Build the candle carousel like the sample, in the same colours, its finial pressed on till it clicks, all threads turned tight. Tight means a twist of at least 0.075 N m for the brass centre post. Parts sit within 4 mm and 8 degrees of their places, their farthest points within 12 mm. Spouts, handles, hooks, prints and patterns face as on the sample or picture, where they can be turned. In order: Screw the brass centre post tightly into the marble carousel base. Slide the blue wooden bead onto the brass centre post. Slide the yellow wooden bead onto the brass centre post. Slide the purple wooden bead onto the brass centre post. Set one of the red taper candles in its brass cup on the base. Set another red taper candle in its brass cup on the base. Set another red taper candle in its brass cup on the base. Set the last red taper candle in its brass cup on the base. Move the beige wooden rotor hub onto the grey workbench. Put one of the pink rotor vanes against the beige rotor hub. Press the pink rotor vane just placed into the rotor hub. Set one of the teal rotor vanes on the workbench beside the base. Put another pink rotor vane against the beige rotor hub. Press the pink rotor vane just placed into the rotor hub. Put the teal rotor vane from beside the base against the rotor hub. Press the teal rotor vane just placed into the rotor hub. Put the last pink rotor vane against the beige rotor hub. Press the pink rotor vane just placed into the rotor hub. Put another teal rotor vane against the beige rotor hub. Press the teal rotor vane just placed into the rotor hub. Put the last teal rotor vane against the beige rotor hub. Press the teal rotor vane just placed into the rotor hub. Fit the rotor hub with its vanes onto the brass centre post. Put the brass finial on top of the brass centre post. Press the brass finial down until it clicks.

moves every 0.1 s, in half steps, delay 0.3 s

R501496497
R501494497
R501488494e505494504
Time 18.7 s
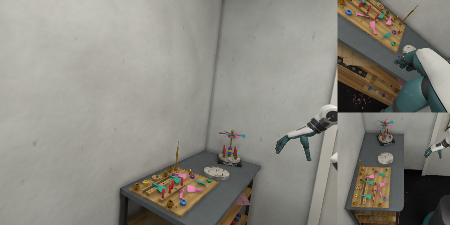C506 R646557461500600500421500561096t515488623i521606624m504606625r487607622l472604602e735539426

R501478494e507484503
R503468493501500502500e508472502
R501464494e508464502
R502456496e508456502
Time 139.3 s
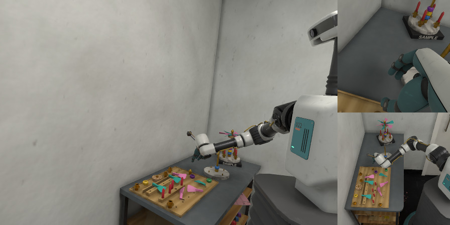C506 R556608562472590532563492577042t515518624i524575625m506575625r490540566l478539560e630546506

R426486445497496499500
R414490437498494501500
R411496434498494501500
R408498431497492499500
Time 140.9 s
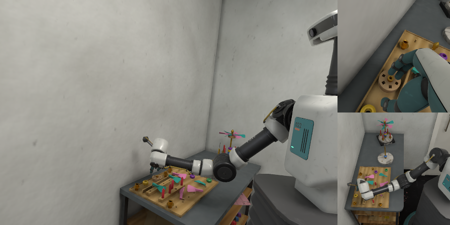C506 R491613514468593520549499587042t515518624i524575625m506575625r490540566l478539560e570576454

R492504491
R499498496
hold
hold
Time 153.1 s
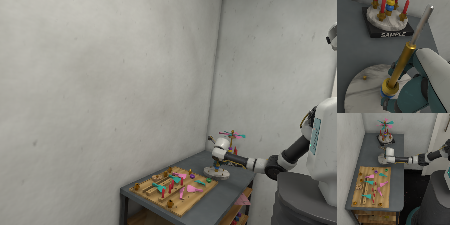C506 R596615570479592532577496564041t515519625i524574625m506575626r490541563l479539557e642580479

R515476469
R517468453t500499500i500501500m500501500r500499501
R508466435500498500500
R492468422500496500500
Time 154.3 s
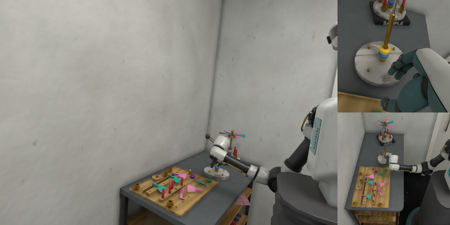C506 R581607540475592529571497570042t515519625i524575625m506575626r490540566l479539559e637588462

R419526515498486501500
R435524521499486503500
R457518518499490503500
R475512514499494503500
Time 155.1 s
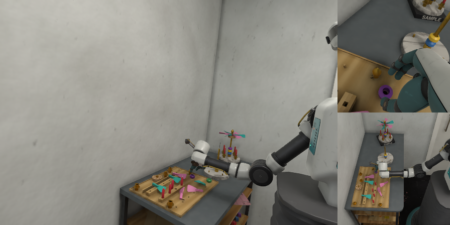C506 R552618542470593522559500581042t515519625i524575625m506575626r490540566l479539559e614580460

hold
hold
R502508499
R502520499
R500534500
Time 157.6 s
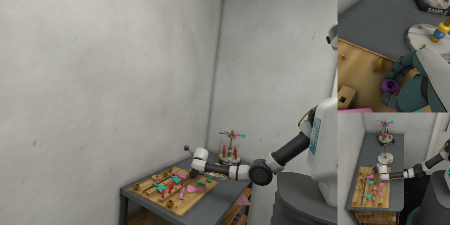C506 R552627543470593522558500581026t515527624i523567625m506567625r490540563l479539557e614580460

hold
Rm500496499r500501497l500501498
R501494497
R502484499
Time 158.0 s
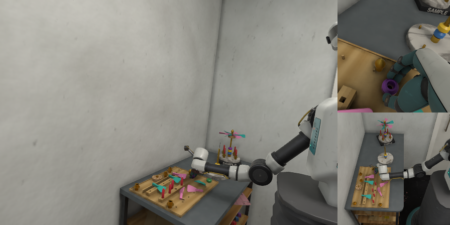C506 R552628543470593522558500581026t515526624i524566625m506567625r490540560l479540554e614580460

R504470499r499501499l500501498
R508450502500502500500t501509498m500494498
R516430506t501504500m500498500r499501499l500501499
R523412514502502499500t501503500i500499500m500498500r500502499
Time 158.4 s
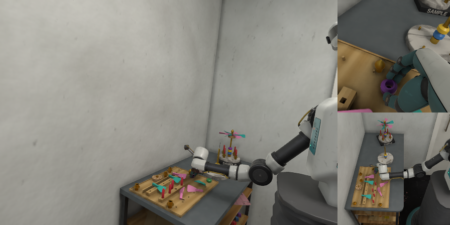C506 R552626543470593522558500581021t515529624i524564625m506566625r491541557l479541552e614580460

R533402517502504499500t499497502i500499501m500499502r500499509l501497509
R538398521t499498502m500498501
R544404524500504500500t499500502i500498501m500497501
R533434517t500503500i500496500m500495500r500500503l500500502
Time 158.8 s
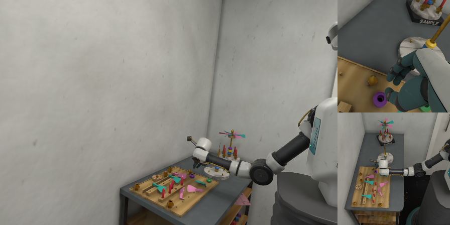C506 R555611546470593523559499580010t516536623i523560624m506561624r490542556l478542551e616580462

R513472506t500505500i500496500
Rt500505500i500495500m500495500
Rt500504500i500496500m500495500
Rt500491500i500508500m500509500
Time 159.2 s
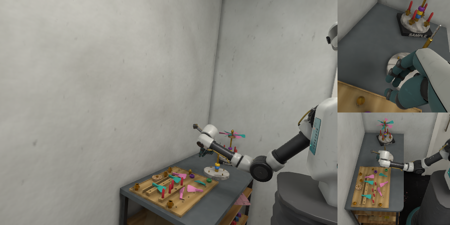C506 R563595550471593524561499579007t515536624i523558625m506557625r490540566l479539560e619579468

R492502491t500479500i500520500m500521500
R481516486500498500500i500520500m500521500
R465538480
R458560475500496500500
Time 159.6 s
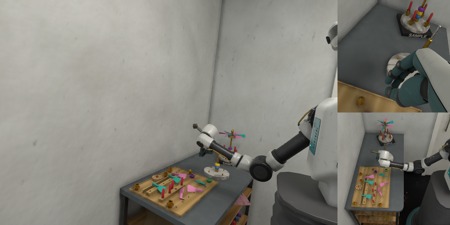C506 R562595550471593524561499579008t515536625i524558625m506558625r490540566l479539560e618579469

R459574474
R468578480501496502500
R482558488
R492536491
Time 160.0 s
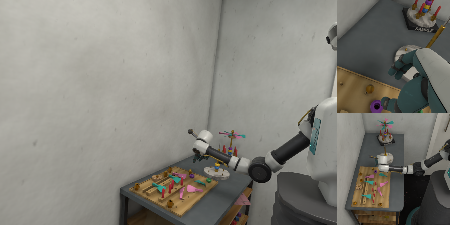C506 R555606546471593523559499580042t515519625i524575625m506575625r490540566l479539560e615579464

R497514495
R501502497
hold
hold
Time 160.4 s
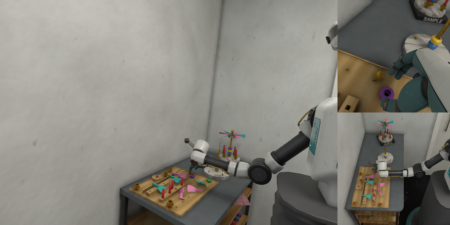C506 R551617544470593522558499581042t515518624i524575625m506575625r490540566l479539560e613579461

R501508497
R502520499498500501500
R502534499
R502538499t500503500
R502532496t500507499i500498499m500497499r500500499l500500499
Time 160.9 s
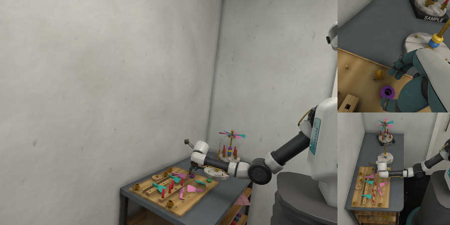C506 R551619544470593522558499581042t515518624i524575625m506575625r490540566l479539560e613579461

R502520496t500502500i501500500m500499500r500499500l500501500
Rt500504499i500498500m500498500r500500499
Rt500498500r500500501l500500501
hold
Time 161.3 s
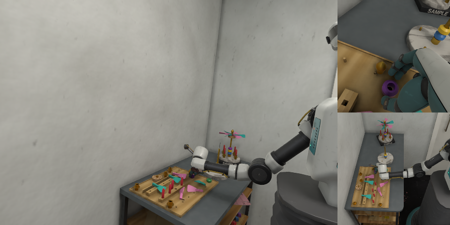C506 R551627544469593522558500581037t515522624i523574625m506574625r490540566l479539559e613579461

Rt500503500i500496500m500495500
Rt500503500i500496500
Rt500504500i500496500m500495500
Rt500503500i500496500m500495500
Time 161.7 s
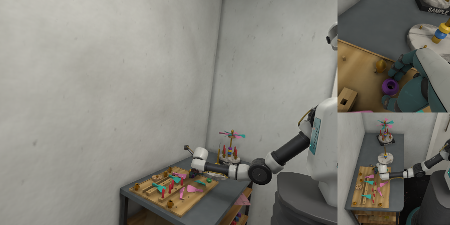C506 R551627544469593522558500581036t515522624i524573625m506573625r490540566l478539560e613579461

Ri500496500m500495500
Rt500498500i500496500m500501500
Rt500502500i499500500m500499500
Rt500507499i500499500m500497499r500500498l501500498
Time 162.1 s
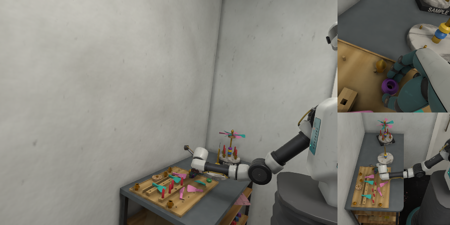C506 R551627544469593522558500581028t515525624i524568625m506568625r490540566l478539560e613579461

Rt501511498i500498499m500495498r500500497
Rt501508498m500497498l501500497
Ri499496499m500495499r500500497l501500497
Rt500507499m500495499r500500497
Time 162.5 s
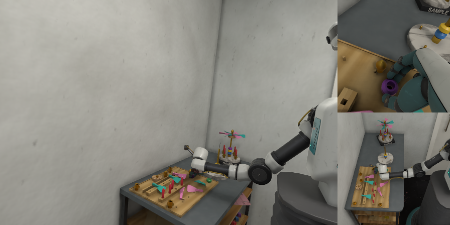C506 R551627544469593522558500581027t515525624i524567626m506567626r490540565l479539559e613579461

Rr500500497l501500497
Rr500500497
Rt500509498i500496499l500500498
Rr500501497l500500498
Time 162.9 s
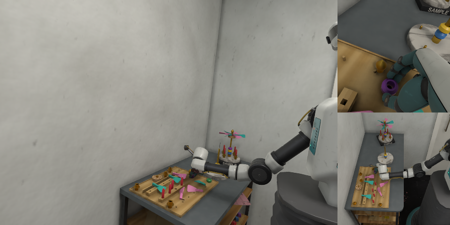C506 R551627544469593522558500581026t515526624i523567625m506566625r490540562l479539556e613579461

R499494498l500501498
R501484497
R504470499r500501498l500501499
R509450503t500508498i499496499m500494498l500501499
R516430506501502497500t500503499i500498500m500497499r499501499
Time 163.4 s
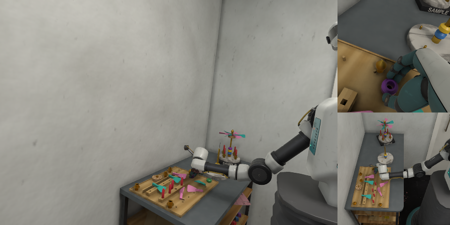C506 R551627544469593522558500581025t515526624i524567625m506566625r490540558l479539553e613579461

R524412511t500502500i500498500m500498500r499502499l500501499
R531404515502502499500t500497502i501499501m500498501r500499510l500498508
R539400520502504499500t500498502i500498501
R547400524t500500502i500498501m500497501
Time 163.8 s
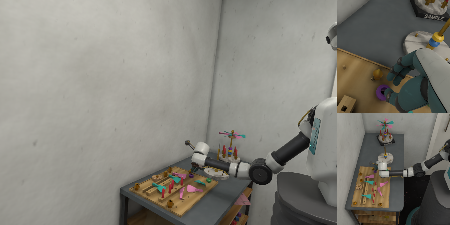C506 R553618545470593522559500581012t515535622i523562624m506561624r490541557l479541551e614579462

R549406528499504498500t500503501i500496501m500496501
R536438519t500505500i500495500m500496500
Rt500506500i500494500m500495500
R502496496t500505500i500493500m500495500
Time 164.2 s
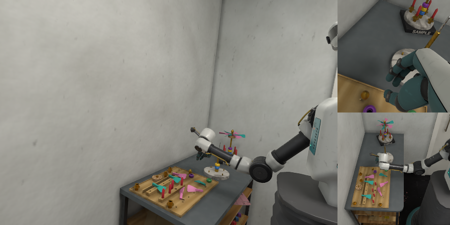C506 R561598550471593523560499580012t515533624i524560625m506559625r490540566l478539559e618579468

Rt500505500i500494500m500496500
Rt500502500i500498499m500499500
R497500495t500499500i500502499m500503500
R487504492500502500500t500490500i501511501m500511500
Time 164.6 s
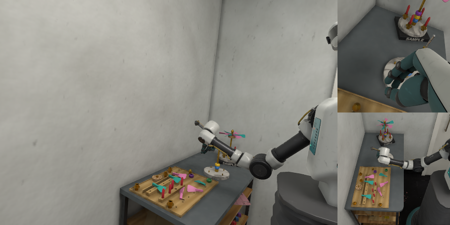C506 R565591552472593523561499579000t515539625i524554626m506553625r490540566l478539559e619577472

R474516486499504498500t500483500i501518501m500519500
R460532479498504497500t500482500i501521501m500518500
R453554476495506496500i500516499
R449574473495508496500i500509498
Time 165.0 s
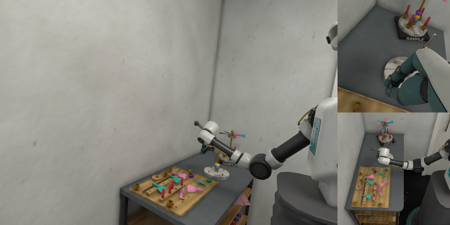C506 R564592552472593523562499579000t515538625i523551626m506555625r490540566l478539559e618577471

R459580477497508495500
R468578480498506497500
R481558489497504499500
R490538492497504499500
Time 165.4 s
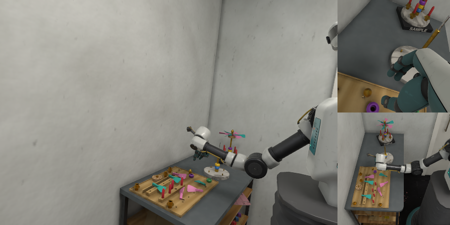C506 R555603548476595521565500576037t515521625i524572627m506573625r490540566l478539559e610575466

R497518495
hold
hold
R501498497
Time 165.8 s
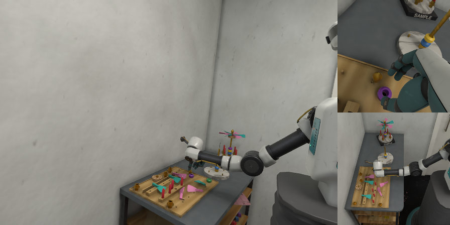C506 R550617545479596520568500573038t515520625i524573625m506573625r490540566l478539559e605572465

R501508497
R502520499
R502532499
R502538499t500503500
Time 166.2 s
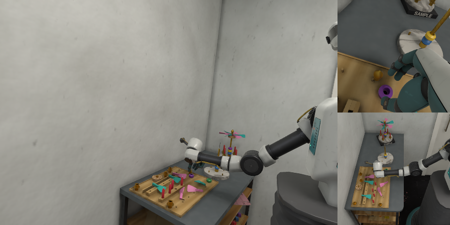C506 R550618545479596520568500573038t515520625i524573625m506573625r490540566l478539559e605571464

R501530497t500507499i499497500m500497500r500500499
R501518497t500503500m500498500
R501506497t500505499m500498500
Rt500498500i500499500
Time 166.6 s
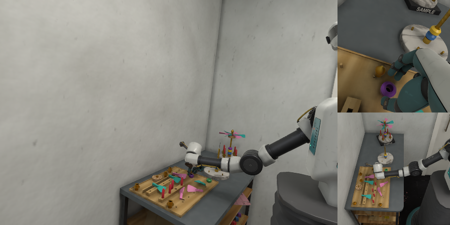C506 R550625545479596520568500573038t515520625i524573625m506573625r490540566l478539559e604571465

hold
Rt500503500i500495500m500495500r500500501
hold
Ri500495500m500495500
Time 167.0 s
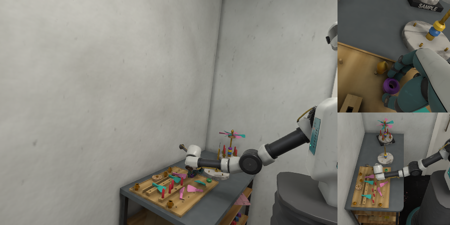C506 R550628545479596520568500573030t515525624i523571625m506571625r490540566l478539559e604570465

Rt500501500i500499500m500499500
Rt500506498i500498499m500497498r500500499l501500499
Rt501511498i500496499m500495498r500500497l501500497
Rt501512497
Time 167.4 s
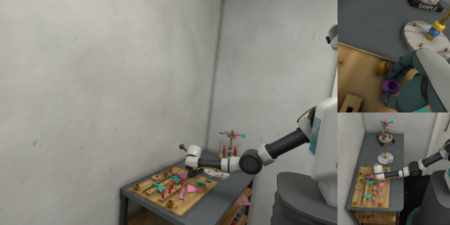C506 R550628545479596520568500573027t515525625i523567626m506568626r490540566l478539559e604570465

Ri499495499r500500497
Rm499493498r500500497l501501497
hold
Rr500500497
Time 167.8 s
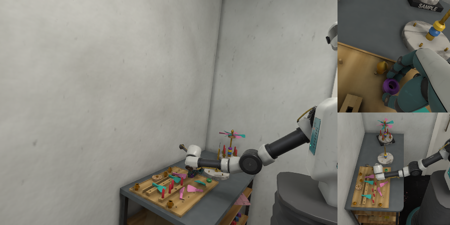C506 R550628545479596520568500573026t515527624i524567625m507568625r490540564l479539557e604570465

Rr500500497l500500498
R501494497
R501490497m500494498r500501497l500500498
R503476498
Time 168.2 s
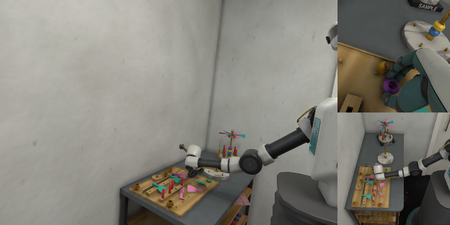C506 R550628545479596520568500573025t515527624i523566625m506567625r491540561l480540554e604570465

R507462500
R512440504t500510498r499501499l500501499
R520422509
R529406515502498499500
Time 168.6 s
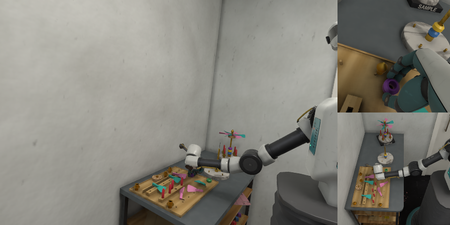C506 R550626545479596520568500573025t515527624i523566625m506567625r491541558l479540552e604571465

R538400518r500501499l500501499
R545400521501498497500
R550402525
R555406529
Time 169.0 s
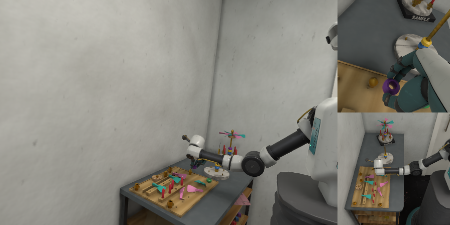C506 R554611548479596520568499573026t515526624i523566625m506567625r490542557l479541551e608573466

R560412530499498498500
R564416532
R568422535501498497500
R572428537
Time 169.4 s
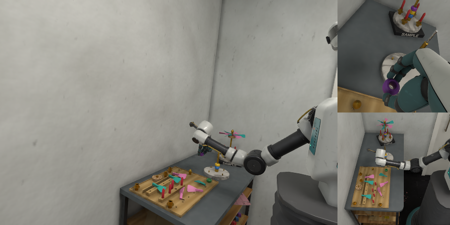C506 R564591553480596520567499574026t515526624i523566625m506567625r490542556l478542551e613573473

R577432541
R575448537501500497500
R571464535
R556484528
